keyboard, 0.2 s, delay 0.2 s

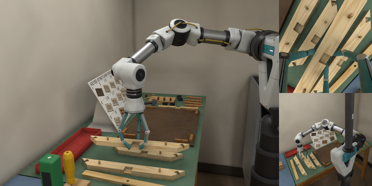R -26 477 922, 0 100 0, -23 0 -97, 48, tips 0 -37 199, 23 15 198, -22 15 198. Base. Camera 556, -1 27 96, 100 2 0

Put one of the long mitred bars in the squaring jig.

> d10 r1 w43 q11 x16
